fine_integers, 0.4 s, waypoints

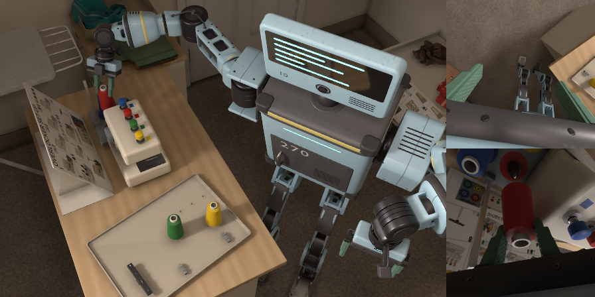R 139 -775 232, 40 9 -91, -22 97 -1, 39. L 388 254 406, 1 -1 -100, 7 -100 1, 110. Base. Camera 961 176 1430, -54 -30 -79, -50 87 1
13895,-77489,23195,-3081,27045,577,3941,38825,25411,40631,31274,1078,86,11000,0,0,0

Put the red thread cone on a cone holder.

13746,-77378,18164,-2757,27106,514,2949,38824,25438,40626,31280,1079,87,11000,-2,2,1
